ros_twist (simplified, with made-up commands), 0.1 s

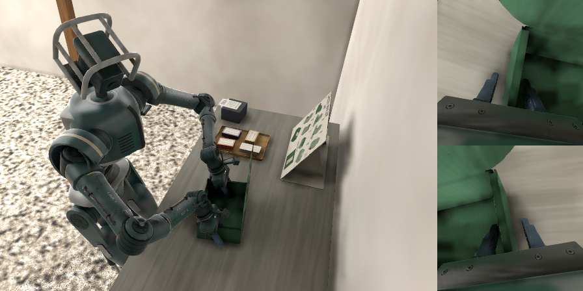R 487 -101 24, 44 5 -90, 12 -99 0, 46. L 462 141 23, 43 3 -90, 10 -100 2, 46. Base. Camera 678 -942 1136, -19 76 -62, 97 26 2

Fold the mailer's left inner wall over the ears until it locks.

right_twist: {linear: {x: 0.006, y: -0.012, z: -0.012}, angular: {x: -0.24, y: 0.01, z: -0.02}}
right_gripper: {position: 0.046}
left_twist: {linear: {x: -0.004, y: 0.016, z: -0.007}, angular: {x: 0.27, y: 0.01, z: 0.00}}
left_gripper: {position: 0.046}
cmd_vel: {linear: {x: 0.000, y: 0.000}, angular: {z: 0.00}}
